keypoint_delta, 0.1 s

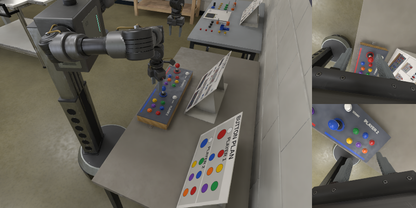R -2 670 817, 0 100 0, 48 0 -88, 60. L 130 621 1333, 0 100 0, 93 0 -37, 60. Base. Camera 907, -1 70 71, 100 1 0

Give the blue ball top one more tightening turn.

done
